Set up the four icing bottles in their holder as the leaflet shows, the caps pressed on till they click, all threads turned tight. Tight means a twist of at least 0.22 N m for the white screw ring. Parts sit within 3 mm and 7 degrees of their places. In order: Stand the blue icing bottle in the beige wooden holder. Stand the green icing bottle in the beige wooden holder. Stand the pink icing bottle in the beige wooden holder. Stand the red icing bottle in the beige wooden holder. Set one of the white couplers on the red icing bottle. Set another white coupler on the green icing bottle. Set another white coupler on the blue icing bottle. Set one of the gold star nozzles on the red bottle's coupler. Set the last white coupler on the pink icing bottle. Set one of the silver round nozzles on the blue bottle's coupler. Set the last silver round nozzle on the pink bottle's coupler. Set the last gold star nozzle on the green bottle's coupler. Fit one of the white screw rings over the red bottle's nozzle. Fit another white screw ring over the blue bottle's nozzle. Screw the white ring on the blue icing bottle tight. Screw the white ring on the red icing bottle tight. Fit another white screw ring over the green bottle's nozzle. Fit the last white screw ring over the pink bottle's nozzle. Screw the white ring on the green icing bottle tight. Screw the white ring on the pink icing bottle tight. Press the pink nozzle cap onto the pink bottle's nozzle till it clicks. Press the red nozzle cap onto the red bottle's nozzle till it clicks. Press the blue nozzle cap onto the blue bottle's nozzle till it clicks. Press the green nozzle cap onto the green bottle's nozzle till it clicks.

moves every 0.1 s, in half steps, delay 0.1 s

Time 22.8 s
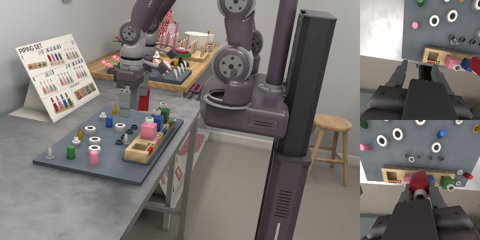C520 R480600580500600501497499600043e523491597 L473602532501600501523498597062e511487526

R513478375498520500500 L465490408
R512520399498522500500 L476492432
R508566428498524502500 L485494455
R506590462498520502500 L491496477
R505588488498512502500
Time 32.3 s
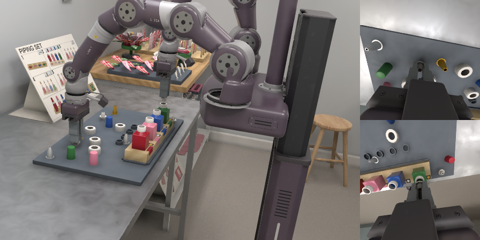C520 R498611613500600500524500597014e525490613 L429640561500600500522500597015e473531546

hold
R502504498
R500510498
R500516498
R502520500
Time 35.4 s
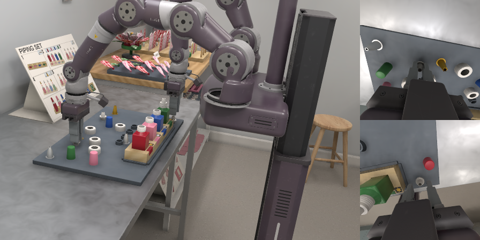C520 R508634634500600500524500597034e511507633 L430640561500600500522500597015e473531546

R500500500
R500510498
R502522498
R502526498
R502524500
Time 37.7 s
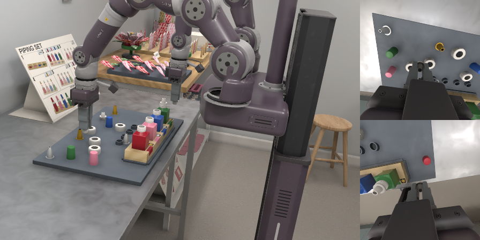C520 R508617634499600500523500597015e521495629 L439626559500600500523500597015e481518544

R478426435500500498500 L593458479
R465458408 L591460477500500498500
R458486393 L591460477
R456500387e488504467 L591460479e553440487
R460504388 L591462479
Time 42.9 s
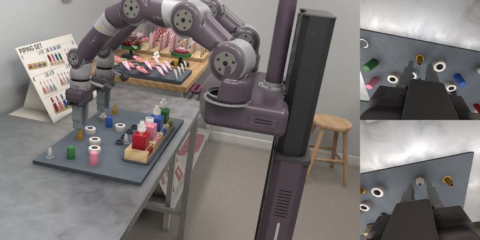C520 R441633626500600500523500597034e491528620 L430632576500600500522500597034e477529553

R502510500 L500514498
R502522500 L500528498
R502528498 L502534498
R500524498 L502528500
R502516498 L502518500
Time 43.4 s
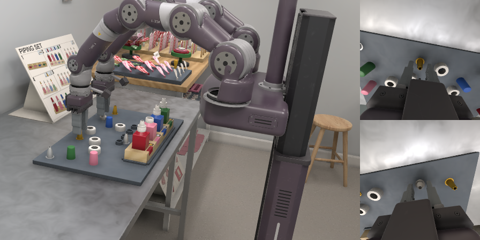C520 R441638626500600500523500597034e490531620 L429638576500600500522500597034e476533554

R502506500502500502478 L502510500500500502478
hold
R502498500500500500500 L502498498
hold
hold
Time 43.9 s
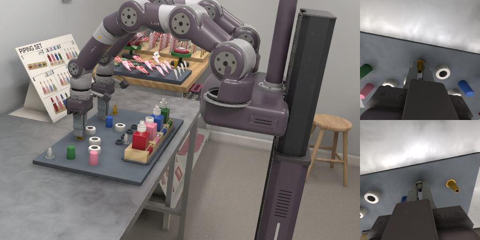C520 R440640626500600500523500597015e489533620 L429640576500600500522500597016e475535554

hold
R502496498
hold
hold
hold
R504478498 L504478496
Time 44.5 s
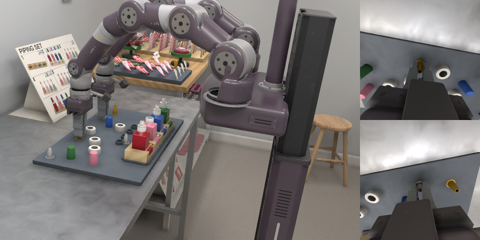C520 R440639626500600500523500597015e489533620 L429640576500600500522500597016e475535554

R508456492 L508458492
R524438471 L523442477
R545434451 L538436458500500498500
R562440428 L554434439
R573452414 L562440430
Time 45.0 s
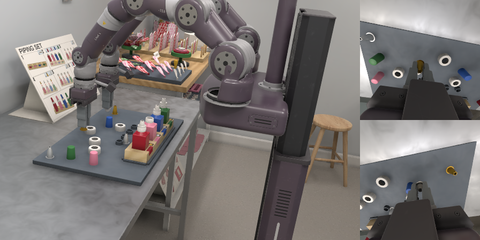C520 R447627619499600500523500597015e494521617 L435628570499600500523500597016e479523551

R579460408 L566444426
R581462409 L567444424
R581462409 L567444424
R581460409 L569444424
R581460409 L569444424
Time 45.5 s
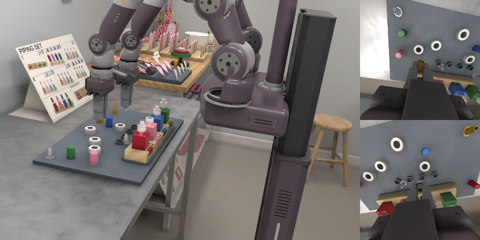C520 R467617595499600501523499597015e506505603 L452613550500600501522499597016e491503539

R579462410 L566444428
R571470418 L560450433
R562480431 L551458445
R547496449 L538468458
R530508466 L526478473
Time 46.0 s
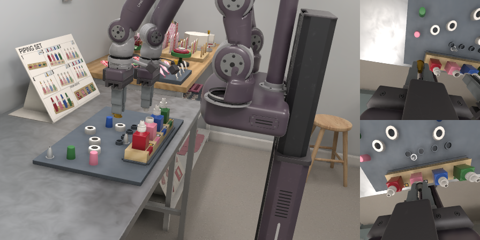C520 R485609574499600501523499597015e520496592 L467601533500600501522500597016e507489527

R515510483 L513490487500500500500
L504496496
hold
hold
hold
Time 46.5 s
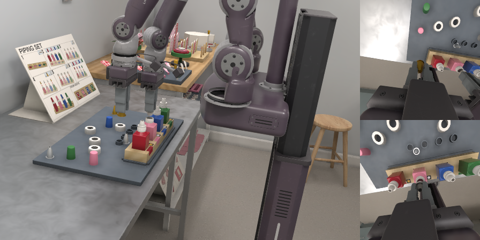C520 R487611571500600500523500597015e521496589 L469599530500600500522500597016e511487525

hold
R504498502
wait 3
R502504500
R502510500
R502516500
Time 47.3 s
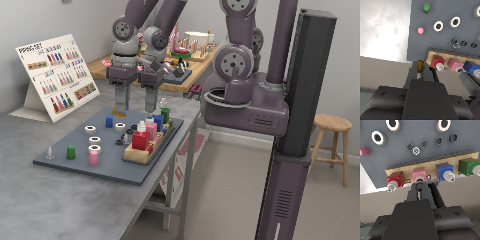C520 R488611571500600500523500597015e521496589 L469599530500600500522500597016e511487525

R502520502
R502518502
R502514500
hold
hold
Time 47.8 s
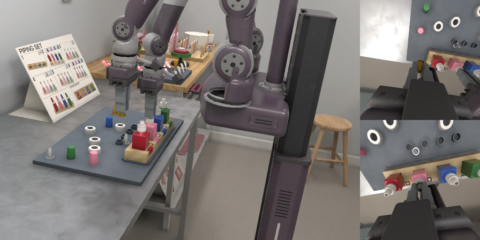C520 R488616571500600500523500597015e519499588 L469599530500600500522500597016e511487525

hold
R502498502500500500519
R502496502
hold
R500496502
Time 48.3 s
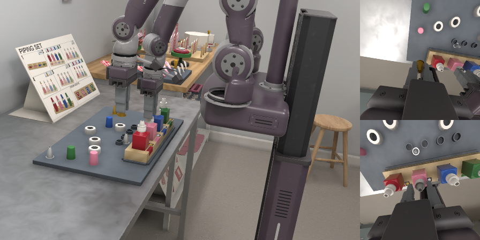C520 R487616571500600500523500597034e519499588 L469599530500600500522500597016e511487525

R482498507500508500500
R459504512500516500500
R433516518500524500500
R419532523500530502500
R431554520500532502500
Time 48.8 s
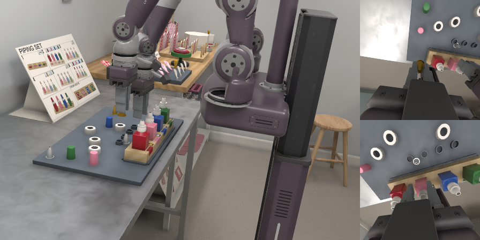C520 R477618574501600500536499593034e514502589 L469599530500600500522500597016e511487525

R459568514500528502500
R484560507500520502500
R498544502500512502500
R504524500
hold
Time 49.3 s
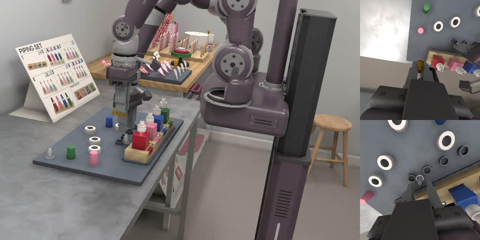C520 R469632576501600500552499585034e503516589 L469599530500600500522500597016e511487525

hold
hold
R500512502
R500526500
R502532500
R502530500
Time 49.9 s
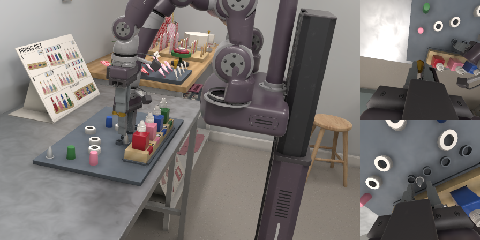C520 R468636576500600500552500585034e502519589 L469599530500600500522500597016e511487525

R502520502
R502510502500500500478
hold
R502498500
hold
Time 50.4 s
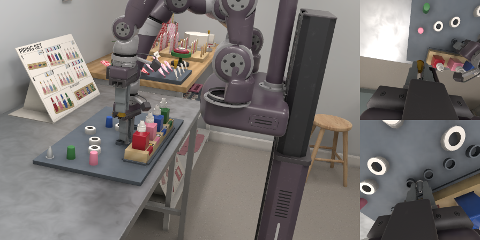C520 R468640576501600500552499585016e500523588 L469599530500600500522500597016e511487525

hold
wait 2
R504480502 L508500508
R506458504500498502500 L515504517
R516434509500494500500 L522508527
R529422518500488500500 L526510534
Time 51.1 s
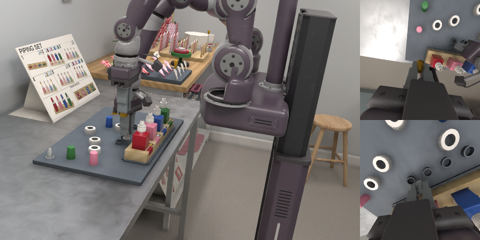C520 R469635576500600500551500586016e502519588 L471600533500600500522500597016e511487526

R546416531500484500500 L530512540
R560418540500480498500 L534514542
R566418542500480498500 L534514542
R566420542500480498500 L532514542500500500500
R562430540502480498500 L530512540
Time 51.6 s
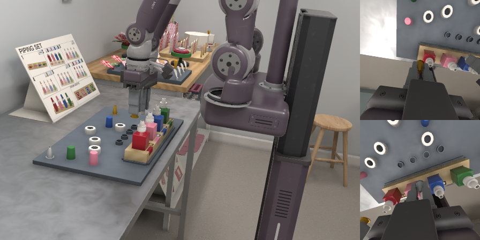C520 R482613585499600499538501593016e515499596 L478604543500600500522500597016e512487531

R554448535502480496500 L526510534
R541480524500484498500 L519508523
R527504516500488498500 L511504515
R514510507502492498500 L506502508
R504504502
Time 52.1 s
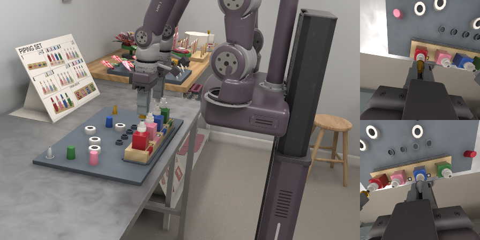C520 R493606592500600500524500597016e527489602 L483607550500600500522500597016e513489536

hold
hold
R502506500 L502504500
R502512498 L500512500
R500520498 L500520500
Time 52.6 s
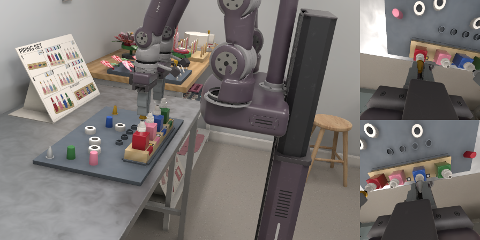C520 R493608592500600500523500597016e526490602 L483608550500600500522500597016e512489536

R500524498 L500524500
R500522500 L502522500
R502516500 L502516500
R502508500
R504502500
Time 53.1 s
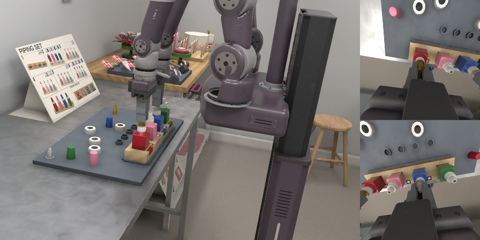C520 R492613592500600500523500597016e522494600 L483613550500600500522500597016e508492538

hold
hold
R502498500500500500518 L502498500500500500518
R502496500
R502494500 L502496500
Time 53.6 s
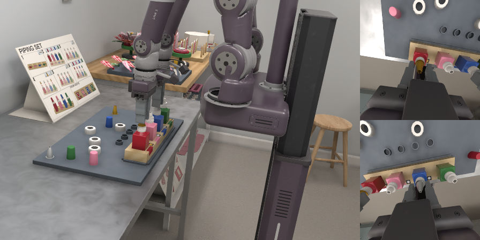C520 R492613592500600500523500597034e522494600 L483613550500600500522500597034e508492538

R502492500 L502492498
R502476502 L502476498
R500458504 L496460498
R487444519 L472454494
R470448540 L445462489
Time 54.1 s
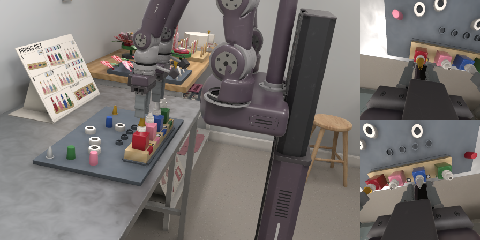C520 R492607592500600500523500597034e525491601 L482607550500600500522500597034e511490536

R448488565 L417498485
R431534582500500500500 L397534482
R424560594 L385554479
R424564596 L383558477
R429560592 L389556478
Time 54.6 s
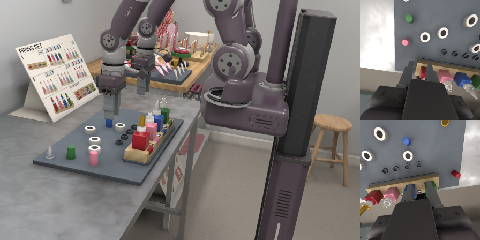C520 R476610612501600499523501597034e518494611 L457612545501600500522499597034e498496534

R430560594 L391556476
R431560592 L391556476
R431562592 L391556478
R435558584 L401552480
R444548573 L417544483
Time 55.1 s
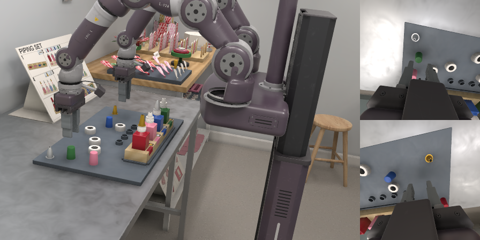C520 R457626635501600499523501597034e501512625 L428626538501600500522500597034e477517532

R461532552 L441530487
R476522535 L460520492
R489510519 L480510497
hold
hold
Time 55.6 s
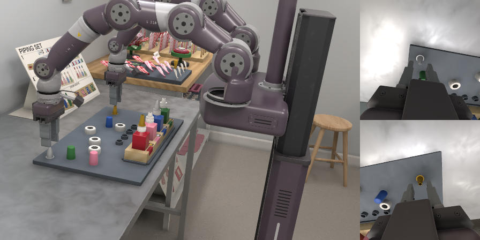C520 R449632646500600500523500597034e495524632 L416632536501600500522500597034e469531530

hold
R502514498 L502514500
R502530498 L502528500
R502536498 L502534500
R502530500 L502530500
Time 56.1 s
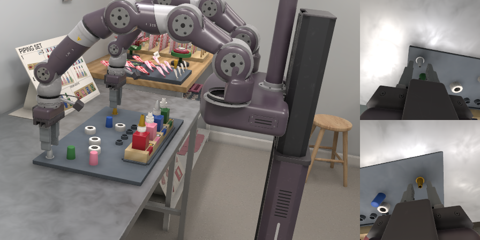C520 R449637645500600500523500597034e494527632 L416636536500600500522500597034e468533530

R502520500 L502520500
R502510500500500500478 L504508500500500500478
hold
R502496500
hold
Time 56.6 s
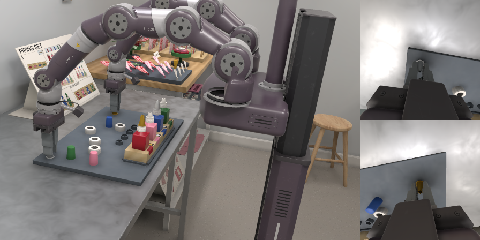C520 R449641645500600500523500597016e493531633 L416640536500600500522500597016e468537530

hold
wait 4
R504482498 L502476500
R508466494 L506454502
R521450487 L525434511
R535442478 L549430521
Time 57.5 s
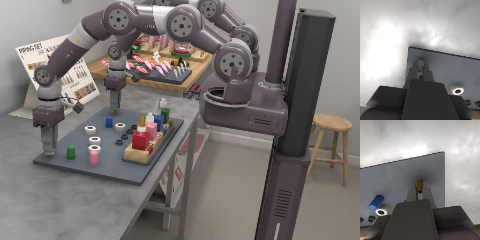C520 R450637645500600500523500597016e494527632 L416636536500600500522500597016e469533530

R552444467 L574436532
R565450458 L596450542
R569454454 L607460548
R571456452 L607464550
R571458452 L605464548
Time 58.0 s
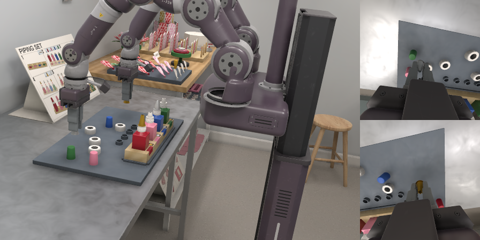C520 R463624636499600500523500597016e503510627 L436621545499600500522501597016e481512535

R571456452 L607464548
R571456452 L609464548
R573456452 L607466548
R571456454 L605466548
R569458454 L605466548
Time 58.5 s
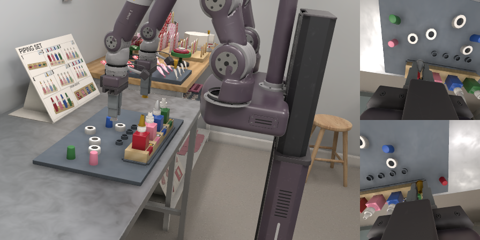C520 R481613624500600500523500597016e517496619 L463613559499600500522500597016e499498542

R563466458 L596470544
R556476463e537470482 L584478537e534486506
R542494472 L562490528
R525506481 L541496520
R513508491 L521500511
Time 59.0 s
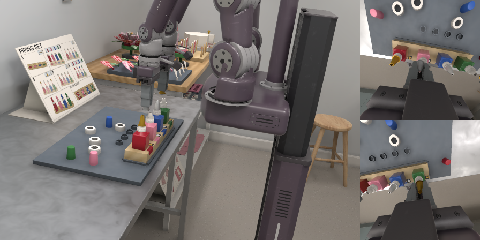C520 R496606614500600500523500597016e529487613 L485606569500600500522500597016e513491546

hold
R502498498
hold
hold
hold
hold
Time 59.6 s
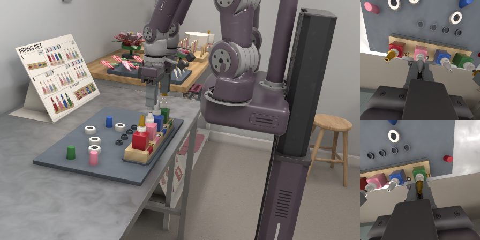C520 R498607613500600500523500597016e529488613 L488607571501600500522500597016e515490547

R500500498
hold
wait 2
R502504498e508510500 L502504500500500502500e506510496
R502512498 L500512500
R502520498 L500520500
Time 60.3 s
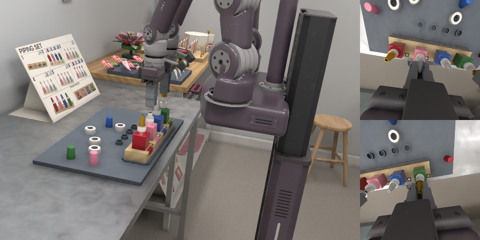C520 R498608612500600500523500597016e529488613 L488608571500600500522500597016e515491547

R500524500 L500524500
R500524500 L502524500
R500516500 L502516500
L502508498
hold
